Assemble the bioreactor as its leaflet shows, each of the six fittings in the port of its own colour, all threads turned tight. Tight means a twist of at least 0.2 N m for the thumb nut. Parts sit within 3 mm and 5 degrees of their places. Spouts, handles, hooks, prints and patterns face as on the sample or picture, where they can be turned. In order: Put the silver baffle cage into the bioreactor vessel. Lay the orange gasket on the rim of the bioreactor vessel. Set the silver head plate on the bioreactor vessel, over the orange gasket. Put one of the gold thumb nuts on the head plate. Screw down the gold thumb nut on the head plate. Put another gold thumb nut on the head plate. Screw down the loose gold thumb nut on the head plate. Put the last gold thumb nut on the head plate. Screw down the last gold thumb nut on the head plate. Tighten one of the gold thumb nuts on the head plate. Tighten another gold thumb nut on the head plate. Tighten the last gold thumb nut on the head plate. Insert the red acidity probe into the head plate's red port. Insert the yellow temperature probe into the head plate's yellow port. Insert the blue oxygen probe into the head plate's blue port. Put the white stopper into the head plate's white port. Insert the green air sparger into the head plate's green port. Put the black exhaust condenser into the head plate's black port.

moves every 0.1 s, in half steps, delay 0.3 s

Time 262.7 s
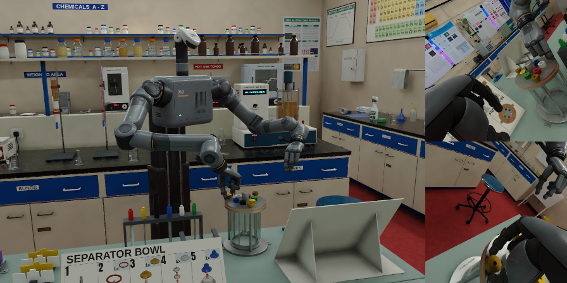C511 R516628615500600499581500559015t510524623i525567624m506545564r486543557e414567621 L585611647488594468534534588019t516478623i526429625m506456574r487459566e562580762

R498476499t503501501i500501501m500500505r500499505
R491460498500504497500t502499500i500502500m500499504
R475456495502512491500i500502500m500500503
R456460490503520484500m500500502
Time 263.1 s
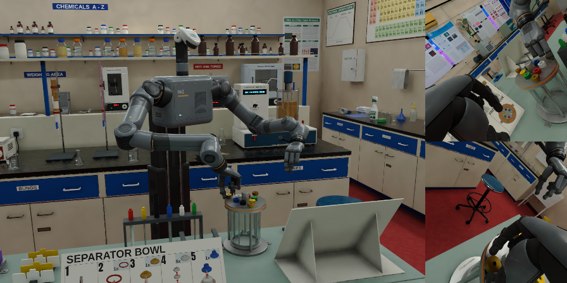C511 R516626614500600499581500559015t515524624i525568625m506544572r487540565e413566621 L585611647488594468534534588019t516478623i526429625m506456574r487459566e562580762

R441464487502526481500
R435470485502530478500
R432476485502532478500
R435480485501532480500
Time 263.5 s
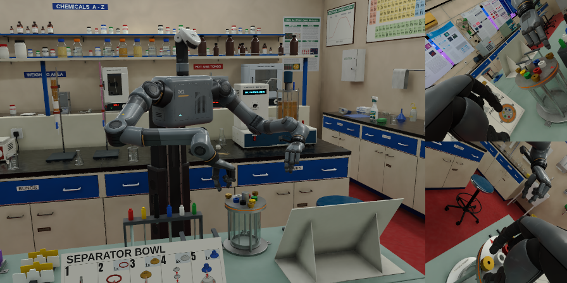C511 R508617612510599499588491547017t516523623i526570625m506544575r487540566e398562623 L585611647488594468534534588019t516478623i526429625m506456574r487459566e562580762

R435482485500534482500
R435484485500534484500
R432486485499534486500
R439488486497530487500
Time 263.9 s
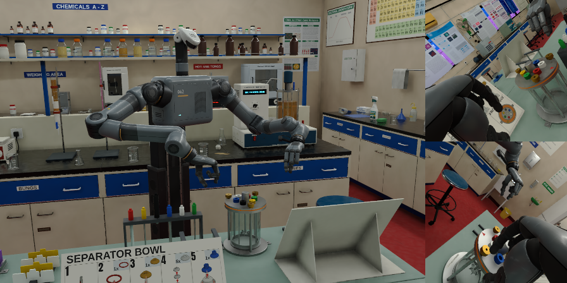C511 R494612609525597495594477525017t516523623i526570625m506544575r487540566e378554632 L584611647488594468534534588019t516478623i526429625m506456574r487459566e562580762

R465494492498518493500
R491498498
hold
R501502498
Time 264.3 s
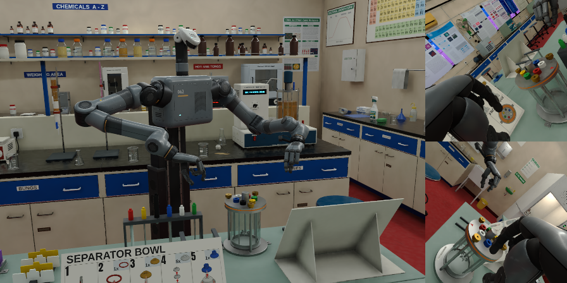C511 R482610607531594488595469507017t516523623i526570625m506544575r487540566e367545641 L584611647488594468534534588019t516478623i526429625m506456574r487459566e562580762

hold
R498498499
R502494494498500499500e500510503
R506490484496502499500e500526510
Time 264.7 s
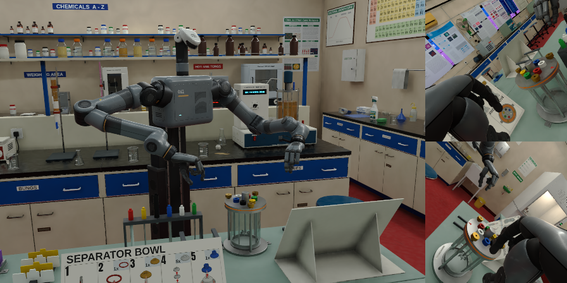C511 R483610606531594488595470507017t516523623i526570625m506544575r487540566e366545641 L585611647488594468534534588019t516478623i526429625m506456574r487459566e562580762

R508486475493504499500e502542517
R504480467491506498500e504554524
R497476459491508498500e505564532
R488476451491512498500e509572539
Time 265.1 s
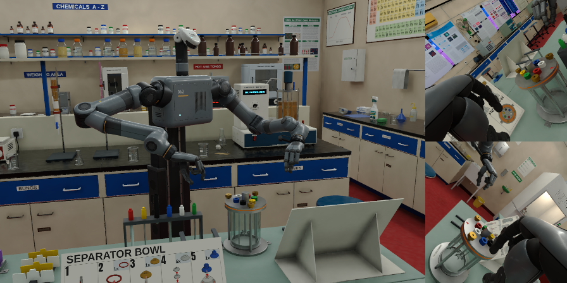C511 R484608603531594485595469506017t516523623i526570625m506544575r487540566e367550643 L585611647488594468534534588019t516478623i526429625m506456574r487459566e562579762

R475478443490518500500e514576545
R457486439492522504500e518578554
R437494438496526505500e526578560
R420504440501530506500e532576565
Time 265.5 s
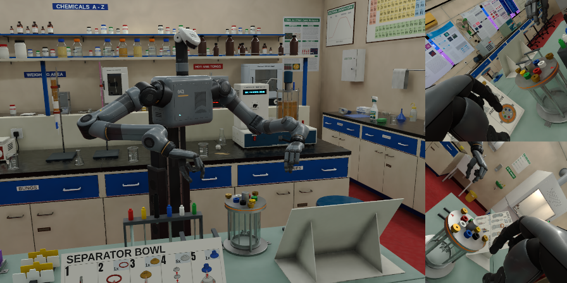C511 R481603593531592476595468499017t516523623i526570625m506544575r487540566e369564651 L584611647488594468534534588019t516478623i526429625m506456574r487459566e562580762

R404518450505534509500e538572570
R390530464510534510500e544566572
R382544480515534513500e547558572
R382554499518534512500e548548568
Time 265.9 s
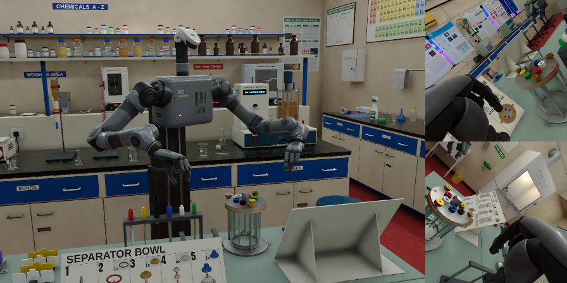C511 R464604580521593471594473479017t516523623i526570625m506544575r487540566e375581665 L585611647488594468534534588019t516478623i526429625m506456574r487459566e562580762

R388558514521532512500e548540565
R397560527522528511500e545532558
R411558536524524509500e542524550
R427550538522520508500e535516542
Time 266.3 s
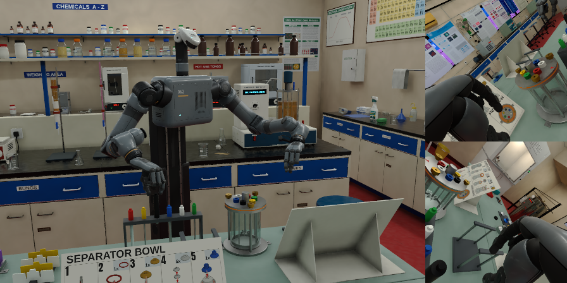C511 R438615580507598481587484453017t516523623i526570625m506544575r487540566e385591680 L584611647488594468534534588019t516478623i526429625m506456574r487459566e562580762

R445538535518516507500e527512530
R464526528512510505500e519508521
R483514514506506502500e510504510
Re503500503
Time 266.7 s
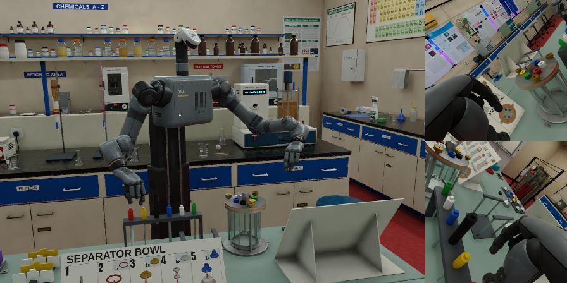C511 R421626589501600496579497439017t516523623i526570625m506544575r487540566e393595689 L584611647488594468534534588019t516478623i526429625m506456574r487459566e562580762

R500500500502500501500
hold
hold
R500500500
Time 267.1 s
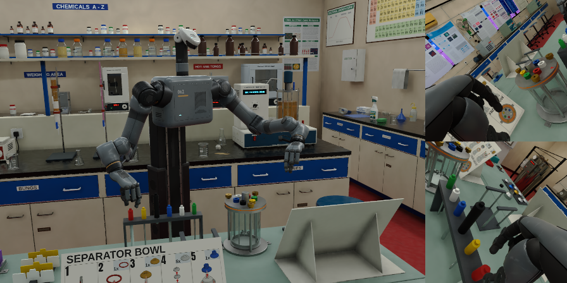C511 R419628591500600499577500437017t516523623i526570625m506544575r487540566e395596691 L585611647488594468534534588019t516478623i526429625m506456574r487459566e562580762

hold
R497508500
R494518498
R494524498e493496502
R494528498e477490502
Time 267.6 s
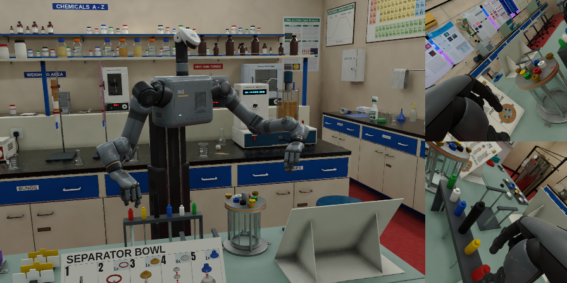C511 R419628591499600499577500437017t516523623i526570625m506544575r487540566e394596691 L585611647488594468534534588019t516478623i526429625m506456574r487459566e562580762

R494526501500502500500e479490503
R497522500
R502514501
hold
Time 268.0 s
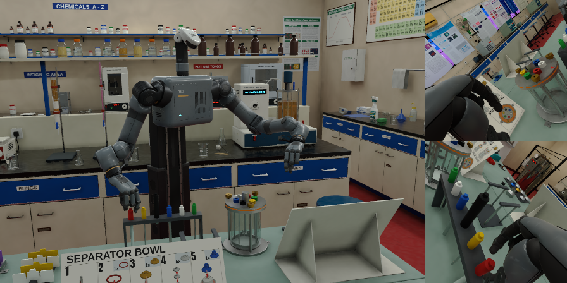C511 R417633590499600499577500437017t516523623i526570625m506544575r487540566e392595691 L585611647488594468534534588019t516478623i526429625m506456574r487459566e562580762

hold
hold
Rt500501500
Rt500505500i499496500
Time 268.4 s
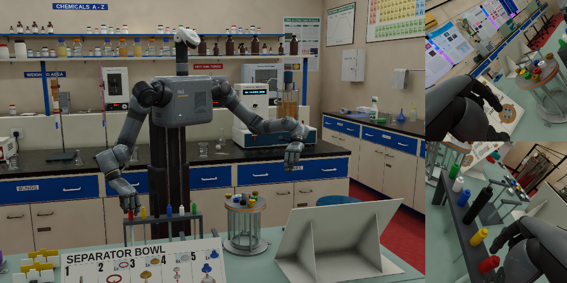C511 R417636590499600499577500436017t516523623i526570625m506544575r487540566e392594692 L585611647488594468534534588019t516478623i526429625m506456574r487459566e562580762

hold
Rt500504500i499496500
Rt500503500i499496500
Rt500503500i499496500
Rt500503500i499496500
Rt500504500i499495500
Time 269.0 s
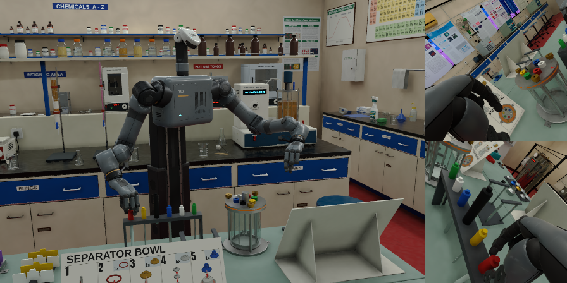C511 R417636590499600499577500436010t517528623i525565625m506544575r487540566e392594692 L585611647488594468534534588019t516478623i526429625m506456574r487459566e562580762

Rt501500500i500499500
Rt501507498i499492497m500500498r500500499
Rt502515495i499485494m500500497r500500497
Rt502520493i498481492
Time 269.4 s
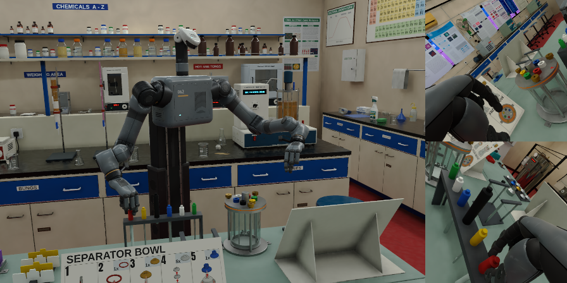C511 R417636590499600499577500436006t516530624i525562625m506544575r487540566e392594692 L585611647488594468534534588019t516478623i526429625m506456574r487459566e562580762

Rm500500497r500500497
Rt504519494i498481492m500500497r500500497
Rm500500497r500500497
Rt506518494m500500497r500500497
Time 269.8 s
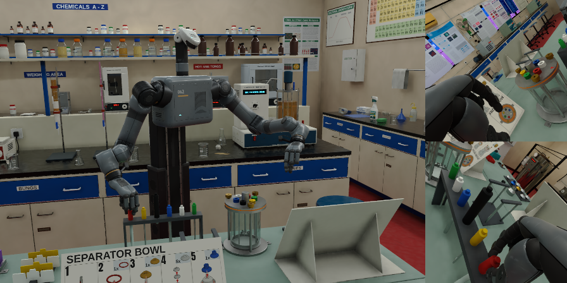C511 R417636590499600499577500436003t514532622i525560624m506544572r487540563e392594692 L584611647488594468534534588019t516478623i526429625m506456574r487459566e562580762

hold
Rm500500497r500501497
R500482500
R500460500m500500497
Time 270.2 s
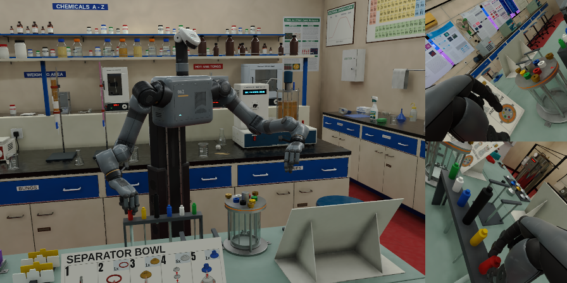C511 R417636590499600499577500436003t514532623i525560624m506544568r487540560e392594692 L585611647488594468534534588019t516478623i526429625m506456574r487459566e562580762

R499430502m500500497r500501499
R499408502
R498396499
R500394500
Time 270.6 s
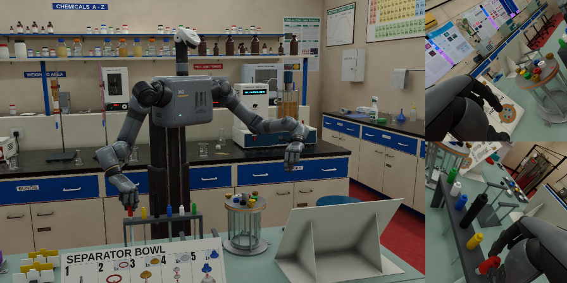C511 R417627590500600499577500436003t514532623i525560624m506544565r487541557e390594691 L585611647488594468534534588019t516478623i526429625m506456574r487459566e562580762

R500392500503498500500e483492458
R502390501t507519494m500501500r500501499
R509392502500496500500
R520396504500492500500
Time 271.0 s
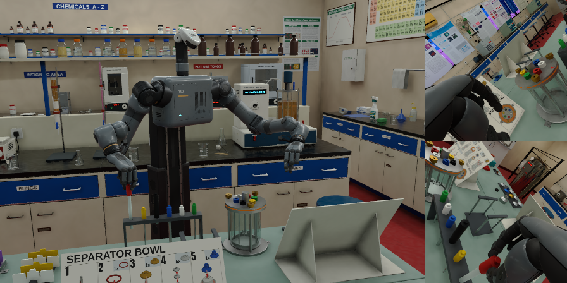C511 R417605590500600499577500436003t514532623i525560624m506544563r487542557e385592684 L584611647488594468534534588019t516478623i526429625m506456574r487459566e562580762

R535400508500490500500e470468436
R551408511500488500500e447446441
R565420515500486500500e456444440
R578432518501484498500e478454435
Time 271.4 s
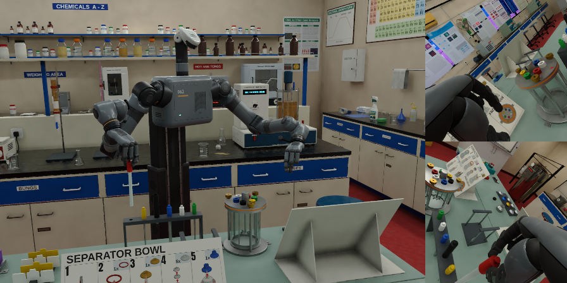C511 R422582591500600499580500440004t515532623i525560624m506545563r486543556e381587672 L584611647488594468534534588019t516478623i526429625m506456574r487459566e562580762

R590446520501482498500e484450435
R599458522501480498500e493454432
R600468523501478498500
R603478523501476498500
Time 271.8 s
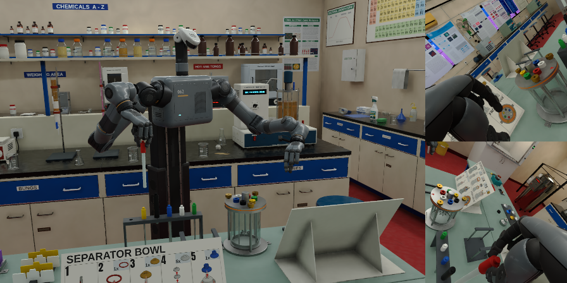C511 R438567595500600499587500450004t515532623i525560624m506545563r486543556e373575658 L584611647488594468534534588019t516478623i526429625m506456574r487459566e562580762

R606486522498476499500
R606492522498476499500
R607498524500474497500
R606504522500474497500
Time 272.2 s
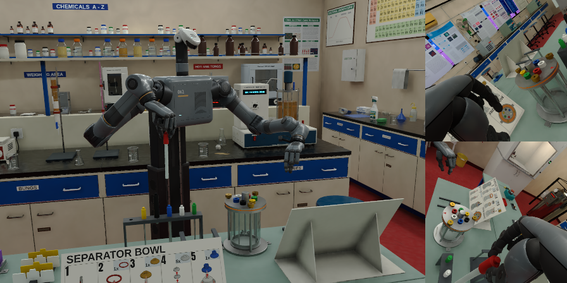C511 R461561599499600499594501465004t515532623i525560624m506545563r486543556e377567642 L584611647488594468534534588019t516478623i526429625m506456574r487459566e562580762

R607510521500474497500
R609512522500474497500e570492449
R607516524500476497500e578500455
R607520524500476497500e583504462
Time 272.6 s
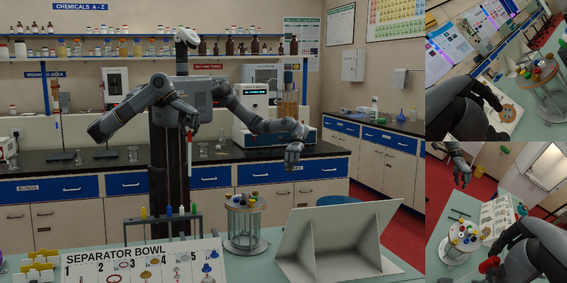C511 R483562604499600499599501484004t515532623i525560624m506545563r486543556e387561629 L584611647488594468534534588019t516478623i526429625m506456574r487459566e562580762

R606526522500478497500
R605528524500478497500
R605534524500480497500
R603538523500482497500
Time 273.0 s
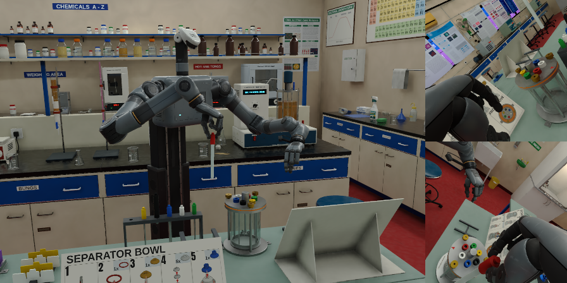C511 R506566608499600500600501501004t515532623i525560624m506545563r486543556e405561620 L585611647488594468534534588019t516478623i526429625m506456574r487459566e562580762

R593544522500484497500
R580548519500486497500
R554546513497490497500
R525542508
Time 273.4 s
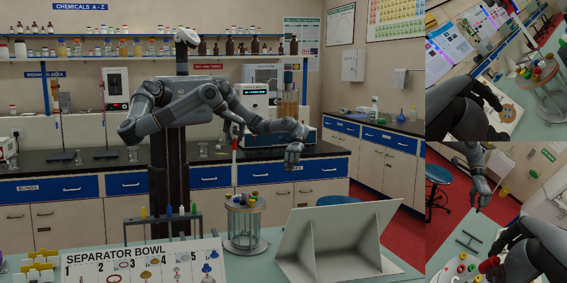C511 R527574613499600500599501514004t515532623i525560624m506545563r486543556e423562617 L585611647488594468534534588019t516478623i526429625m506456574r487459566e562580762

R507528504t507519494
R502512501
hold
hold
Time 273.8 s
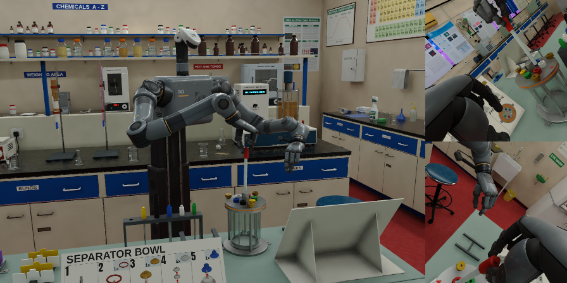C511 R534582614500600499598501518004t515532623i525560624m506545563r486543556e428564618 L585611647488594468534534588019t516478623i526429625m506456574r487459566e562580762

hold
hold
R500500500
R504502498
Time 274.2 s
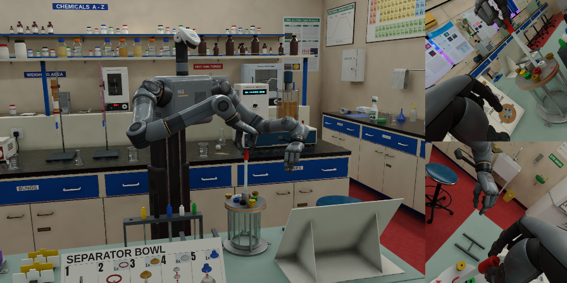C511 R534583614500600499598500518004t517531623i525560624m506545563r486543556e428565619 L585611647488594468534534588019t516478623i526429625m506456574r487459566e562580762

R508504496
R511504496
R508504496
R505506497
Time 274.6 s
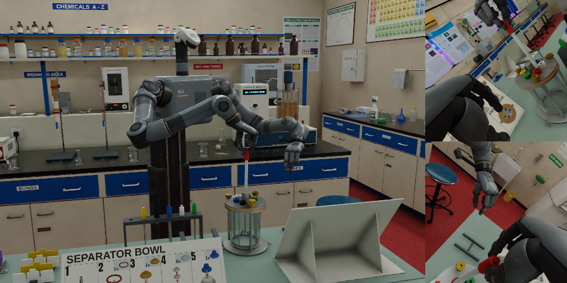C511 R535584614500600499598500518004t517531623i525560624m506545563r486543556e428565619 L584611647488594468534534588019t516478623i526429625m506456574r487459566e562580762

R503508500
R500510500
R499512502
R500512500
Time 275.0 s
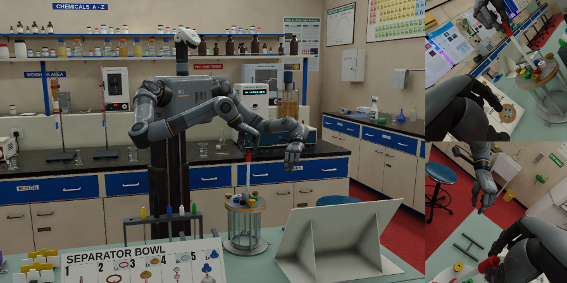C511 R537585613500600499598500518004t517531623i525560624m506545563r486543556e429565619 L585611647488594468534534588019t516478623i526429625m506456574r487459566e562580762

R500512500
hold
R500500500
hold
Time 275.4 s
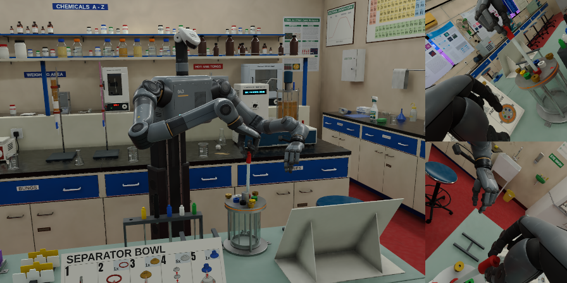C511 R537587613501600499598500518004t517532623i525560624m506545563r486543556e429566619 L584611647488594468534534588019t516478623i526429625m506456574r487459566e562580762

hold
hold
hold
hold
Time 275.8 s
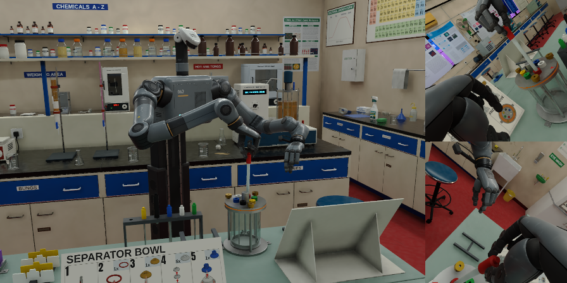C511 R537587613500600499598500518004t517532623i525560624m506545563r486543556e429566619 L585611647488594468534534588019t516478623i526429625m506456574r487459566e562580762

R496512502500500497500
R492526504499500494500
R491544505498500496500t504520493
R493558502500500497500
R497566500
R500574500
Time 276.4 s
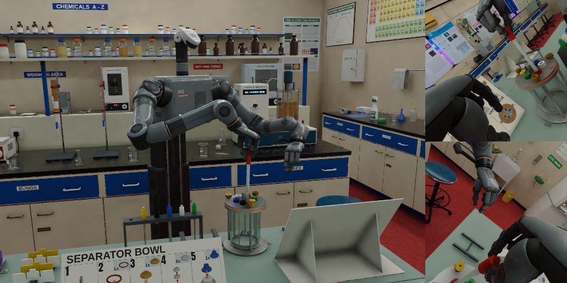C511 R536589614503600498598497518004t517532623i525560624m506545563r486543556e426568621 L584611647488594468534534588019t516478623i526429625m506456574r487459566e562579762

R501576498
R498574499
R497574500
R497572500
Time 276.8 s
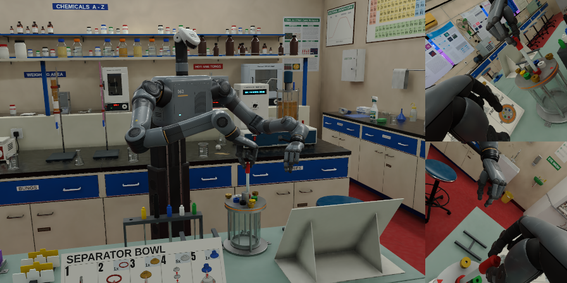C511 R535599614504600498598496518003t515532623i525560624m506545563r486543556e425572623 L584611647488594468534534588019t516478623i526429625m506456574r487459566e562580762

R498564499
R498554499
R500536500
hold
